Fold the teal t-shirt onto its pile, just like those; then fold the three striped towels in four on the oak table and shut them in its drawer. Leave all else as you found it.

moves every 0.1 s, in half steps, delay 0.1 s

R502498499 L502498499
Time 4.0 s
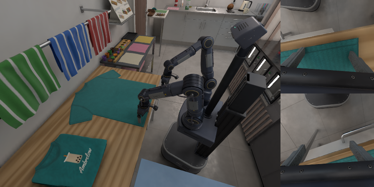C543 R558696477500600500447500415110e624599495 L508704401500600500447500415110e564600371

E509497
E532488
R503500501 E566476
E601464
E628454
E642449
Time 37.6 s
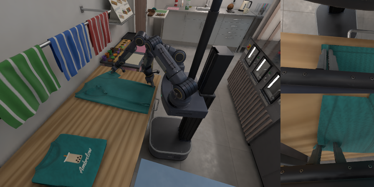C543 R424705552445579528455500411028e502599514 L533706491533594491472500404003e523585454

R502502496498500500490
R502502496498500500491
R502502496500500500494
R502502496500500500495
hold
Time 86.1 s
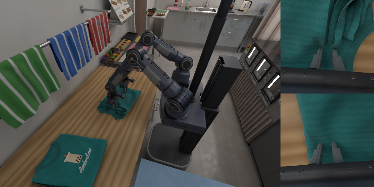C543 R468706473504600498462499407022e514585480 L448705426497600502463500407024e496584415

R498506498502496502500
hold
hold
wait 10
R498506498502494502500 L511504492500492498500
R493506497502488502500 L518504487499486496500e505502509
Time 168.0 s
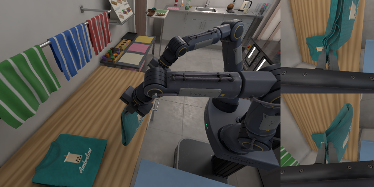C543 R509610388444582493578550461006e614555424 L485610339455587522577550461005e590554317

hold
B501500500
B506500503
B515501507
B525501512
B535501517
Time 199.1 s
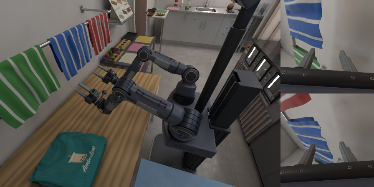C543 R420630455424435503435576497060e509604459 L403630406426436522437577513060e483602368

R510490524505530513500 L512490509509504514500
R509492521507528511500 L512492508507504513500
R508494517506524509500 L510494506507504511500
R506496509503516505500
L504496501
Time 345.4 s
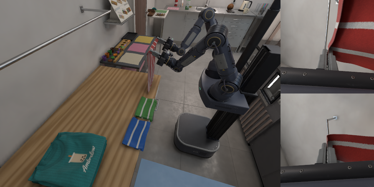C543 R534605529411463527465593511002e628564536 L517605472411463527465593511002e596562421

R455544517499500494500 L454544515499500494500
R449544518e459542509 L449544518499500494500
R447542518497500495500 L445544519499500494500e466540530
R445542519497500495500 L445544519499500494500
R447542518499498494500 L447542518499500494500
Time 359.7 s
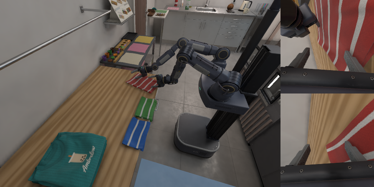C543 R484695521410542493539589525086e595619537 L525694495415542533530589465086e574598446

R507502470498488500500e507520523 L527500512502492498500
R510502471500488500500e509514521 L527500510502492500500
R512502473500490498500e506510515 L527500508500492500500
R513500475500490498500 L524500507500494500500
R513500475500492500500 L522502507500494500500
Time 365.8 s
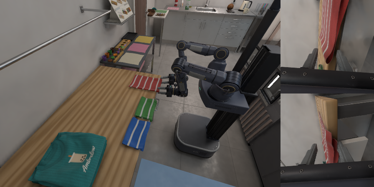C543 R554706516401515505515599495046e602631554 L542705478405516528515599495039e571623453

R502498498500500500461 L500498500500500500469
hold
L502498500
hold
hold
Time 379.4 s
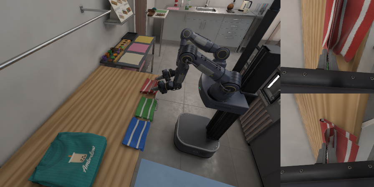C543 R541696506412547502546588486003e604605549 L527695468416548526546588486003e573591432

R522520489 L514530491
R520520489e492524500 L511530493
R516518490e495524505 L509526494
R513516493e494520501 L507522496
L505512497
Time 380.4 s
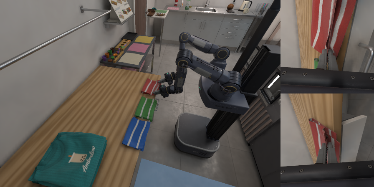C543 R547703503412548502548587485003e601611548 L531704466417549525547587485003e570599434

R505498497 L519502494
R505500497 L519502494
R505498497 L517502494
L513500495
R504498499 L510500498
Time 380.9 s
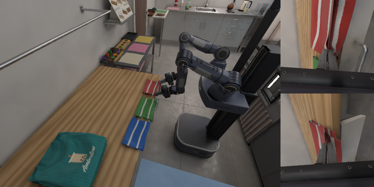C543 R548703503412548502548587485003e601611548 L534704464417549525547587485003e570600434

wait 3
L502500500
hold
hold
R502498500 L502494500
R504498499 L506492499
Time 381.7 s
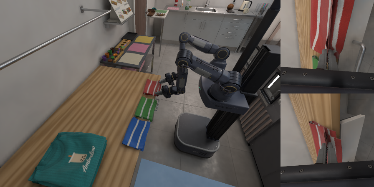C543 R548703503412548502548587485003e601611548 L535704464417550525547587485003e570600434

R507496496500500502500 L510490498500500502500
R509498496501500504500 L513494495503500503500
R509498496501500504500 L511496495503500503500
R508498498501500504500 L509500496501500504500
hold
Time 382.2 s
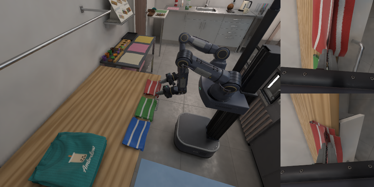C543 R549703502412547502546588486003e601612547 L537703464416548526546588486003e570599434

hold
R502500500
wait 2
R500496500500500500515 L500494500500500500515
R500494500 L500492500
R500494500
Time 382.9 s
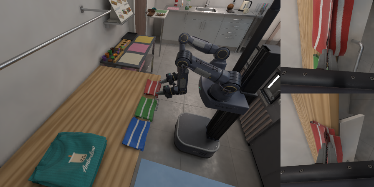C543 R549703502411546502545588486003e600613547 L538703463416547526545588486003e569600434

hold
hold
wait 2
R504498499 L504498499
R514494497500500502500 L513494495500500502500
R525488494 L523490493
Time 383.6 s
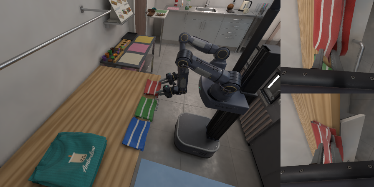C543 R550702502411546502545588486018e601612547 L538702463416547526545588486018e570599434

R535484492501500504500e500500502 L535486490503500503500
R539484491503500503500e500504502 L538484487
R537486492503500503500 L538486487501500504500
R531488491501500504500 L528488489
R519492494 L519492494
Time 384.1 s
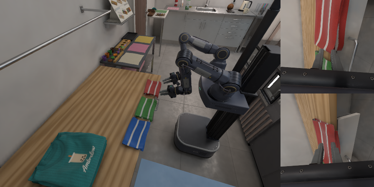C543 R558699501410543502543590487018e601612547 L546699461414545526543589487018e570600435

L507496496500500502500
R502498500
hold
B499500500
B494502500
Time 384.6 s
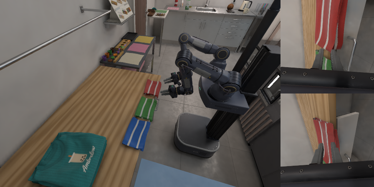C543 R560698500410543502542590487018e600613547 L548698460414544526542590487018e570600435

R502498500 B483506500
B470511500
B458516499
B449519499
B441522499
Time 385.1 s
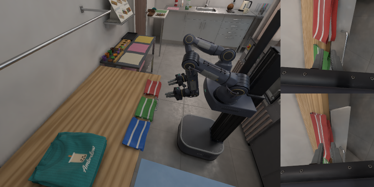C543 R571698492409542502542590487018e609613540 L559698452414544526542590487018e579600428

B438523500
B438524499
B440523499
B443522499
B452518500
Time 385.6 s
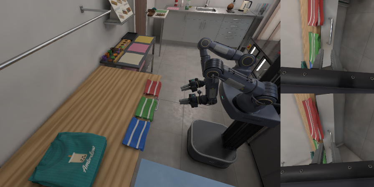C543 R598698472410542503542590487018e636613520 L585698432414544527542590487018e605600408

B461514500
B472510500
B484506500
hold
hold
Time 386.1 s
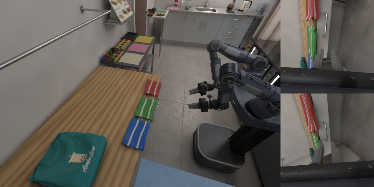C543 R611698462409542503542590487018e651613508 L599698422414544527542590487018e620600397

hold
hold
hold
hold
hold
R501496504 L493504506500500502522
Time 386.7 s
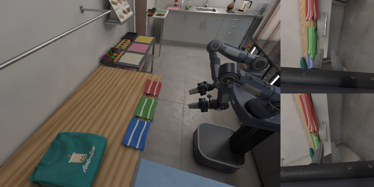C543 R610698462410542503542590487018e651613508 L598698422414544527542590487018e620600397

R501492506 L482512510
R502490510500500502500 L471518517500500502500
R503490512 L466522520500500502500
R502488516500500502500 L462524523501500504500
R502486516500500502500 L459524526501500504500
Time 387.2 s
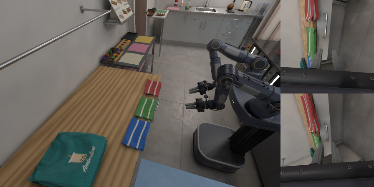C543 R610697464409542503541590487018e652611510 L593702425414543527541590487030e619603398

R500486518 L453528527501500504500
R500486516500500502500 L450528530503500503500
R500484518503500503500 L448530531503500503500
R502482518 L446528531501500506500
R503484520 L446528531501500506500e498536517
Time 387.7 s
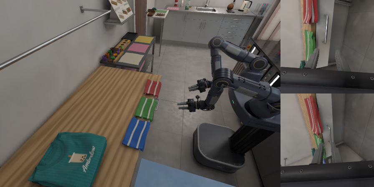C543 R610693469408540503540591488018e655607512 L580709432412539527537592489040e618611400

R500484518500500502500 L446528533501500504500e500538518
R500484518501500504500 L448528533503500503500e499538515
R500484518 L448528531501500504500
R500484518500500502500 L449524528501500506500
R502486516500498502500 L453522527
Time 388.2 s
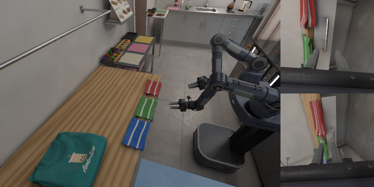C543 R610689474408538503538592488018e658603516 L565717440410535527533594490040e617621404

R501486514 L458520524503500503500
R501488512500500502500 L460516522
R500490510 L467514518501500504500
R502492508500500502500 L475510516
R501494504 L488506509
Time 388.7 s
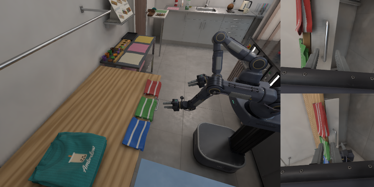C543 R609687477407537503537592489018e661599518 L553722446409531527530595491040e617630406

hold
hold
hold
hold
L492500502
L481504506
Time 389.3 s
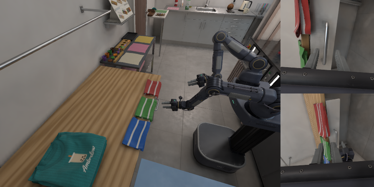C543 R609686478407537503536593489018e662599518 L552723447409531527530595491040e618632406

L469508509
L463510511
L460508512
L462508513
L468506512
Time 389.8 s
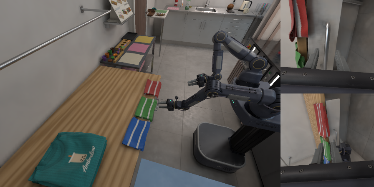C543 R609686478407537503536593489018e662599518 L544725450409531527529595491040e618637406

L475506508
L486502503
hold
hold
hold
L502498500500500500493
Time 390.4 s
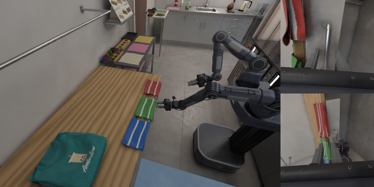C543 R609686478407537503536593489018e662599518 L538727452409531527530595491040e619641407

hold
hold
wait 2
L502498500500500500493
hold
L502498500502500500493
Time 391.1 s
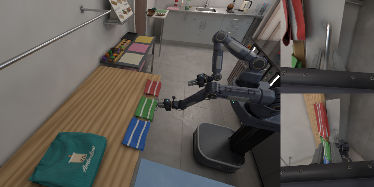C543 R609686478407537503536593489018e662599518 L538727452409531527530595491026e619641407

hold
L501498498500500500493
hold
L501500498500500500496
hold
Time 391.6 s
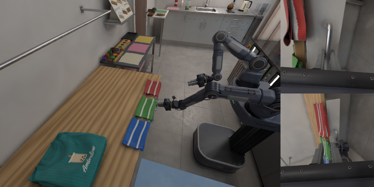C543 R609686478407537503536593489018e662599518 L538727452409531528530595491012e619641407

L501500498500500500496
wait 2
L511500495
L521500493
L530500489e501486504
L536500487
L541500484
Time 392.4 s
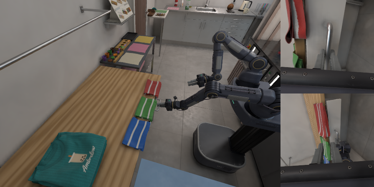C543 R609686478407537503536593489018e662599518 L542727451409531528530595492012e618639407

L543500484
L547500483
L551500482498500500500
L553500479
L555500479
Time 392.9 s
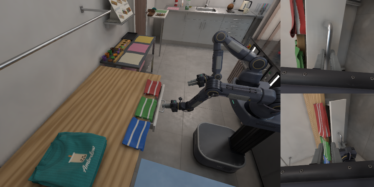C543 R609686478407537503536593489018e662599518 L552726448409531528530595492012e618635406

L555500479
L557500479
L555500479e504494509
Re501506506 L557500479e504498507
L555500479e501498504
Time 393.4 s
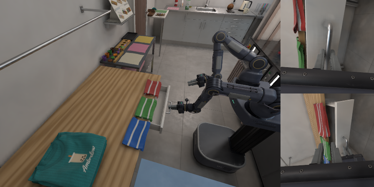C543 R609686478407537503536593489018e662599518 L567726443409531528530595491012e618633407

R504500499 L553500479e500506500
L549500480e503504505
L545500481
L541500482
L539500483
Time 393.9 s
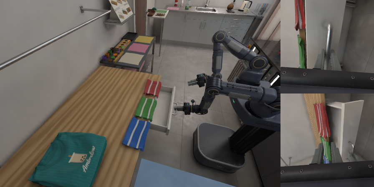C543 R609686478407537503536593489018e662599519 L579726440409531528529595491012e618633408

L533500484
L526500488
L516500490
hold
hold
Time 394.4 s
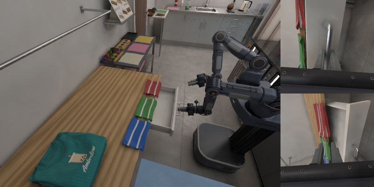C543 R609686478407537503536593489018e662599519 L586726438409531528529595491012e619634408

hold
L511500493
L520500489
L530500487
L536500486
L540500485
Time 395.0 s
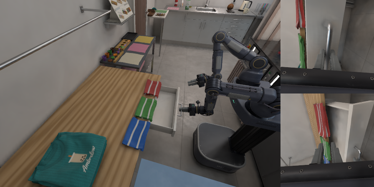C543 R609686478407537503536593489018e662599519 L590726437409531528529595491012e619635408

L538500485
L532500488
L526500490
L517500492
hold
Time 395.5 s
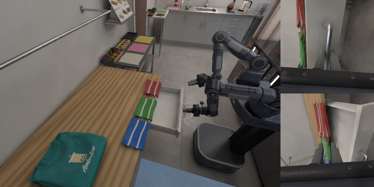C543 R609686478407537503536593489018e662599519 L597726434409531528529595491012e619638409

hold
hold
L509500496
L519500492
L526500490
L530500489
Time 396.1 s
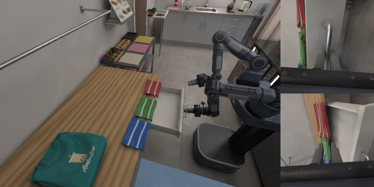C543 R609686478407537503536593489018e662599519 L600726434409531528529595491012e619638409

L530500489
L530500489
L526500490
L524500490
hold
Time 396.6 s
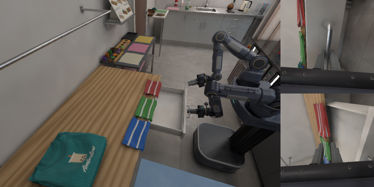C543 R609686478407537503536593489018e662599519 L606726432409531528529595491012e620641410

hold
L501500498
hold
L501500498498500500528
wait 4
L500498500500500500500
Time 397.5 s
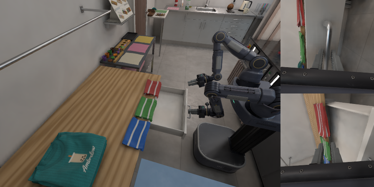C543 R609686478407537503536593489018e662599519 L608727431409531527529595491026e620642410

hold
hold
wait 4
L503498497
L511494495
L519492494e504500509
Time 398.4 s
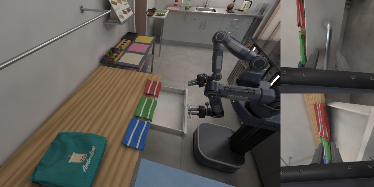C543 R609686478407537503536593489018e662599519 L608727431409531527530595491040e620642410

L527490492
L532488488
L530488489
L525490492
L515494494
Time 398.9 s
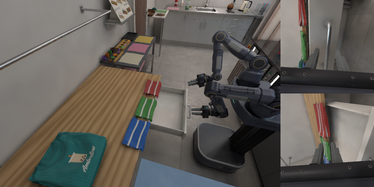C543 R609686478407537503536593489018e662599519 L614724429409531527530595491040e621643411

hold
hold
hold
R501498504502502500540 L502500500500504498540
R500498510502504500540 L502500500499506494540
R499496515502506500540 L500498498496510491540
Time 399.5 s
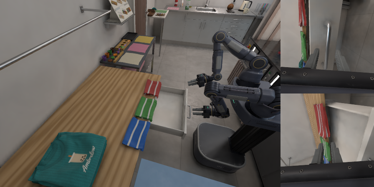C543 R609686478407537503536593489018e662599519 L616724429409531528530595491040e621643411

R498498517502508500540 L500498498496510491540
R495498514504508499540 L498496499496512491539
R493498512504506501540 L500496498495514489500
R488498511502506501539 L497492497495516487500
R484500512 L499490496494516485500
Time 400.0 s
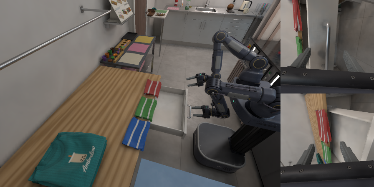C543 R608686483407536510535593489070e662598518 L615723429417541537538591483088e620636411

R481502508502504501500 L497488497494516485500
R479502509 L496484499494516485500
R475504508502504501500 L495482497494518483500
R471504509 L493476497494518481500
R470508505502504501500e491514498 L491464496492518481500e508400482
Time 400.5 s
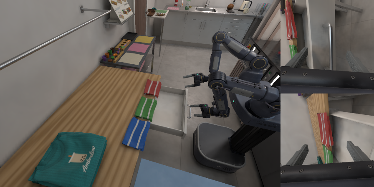C543 R602687485407535514534593490096e661599517 L614720428429554546547584473096e618621407

R468510505502504501500 L489448498489518480500e519376475
R466510506502504501500 L486438501489516480500e532370468
R464510506503504503500 L480432503492514483500e538372458
R464512504 L471434509498504492500
R463512507502504501500 L459436520505494503500
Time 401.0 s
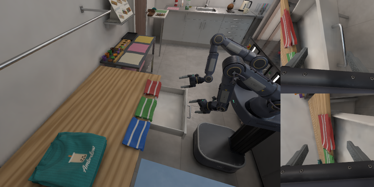C543 R593689486407534517532594490096e658603516 L610707428445567550555574461096e624592400

R463512507502504501500 L448440531510488508500
R464514504502504501500 L440446534511488510500
R464512506502504501500 L435458538511488512500e514484509
R465512508502504501500 L435474538511488514500e503504522
R467512508501504504500 L437488537512488516500
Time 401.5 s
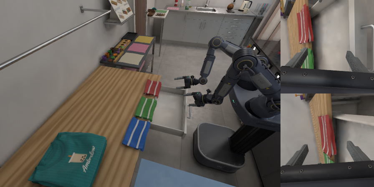C543 R582693488408532521530595491096e654607512 L595693436436559549552580471096e631580398

R468512505501504504500 L435498538512490518500
R468512505503504505500 L435504538513492520500
R471510507e490528492 L435506538513492520500
R471512507503502505500e493528497 L437508537511492520500
R473510508 L438510535510494518500
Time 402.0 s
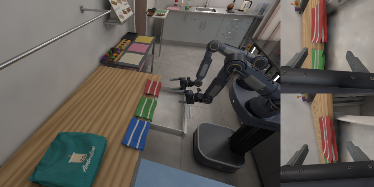C543 R574697489407528525527596492096e651613510 L577693445424543549541590484096e627589404

R475512506501502504500 L444512532510496516500e485554524
R477510505501502504500 L447512527508498515500
R477512505501502504500 L453514525507500513500
R479512505503502503500 L454516521505500511500
R480510503503502503500 L457518518504502509500
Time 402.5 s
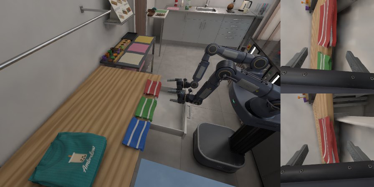C543 R567700491407524527523597492096e650619508 L563697453418529549529595491096e623603409

R482510504503502503500 L461518517504502507500
R482508504 L466518514504502507500
R484508504500500502500 L468518514502502508500
R488506503501500504500 L474516510501502506500
R490506502 L477512507503502505500e497534505
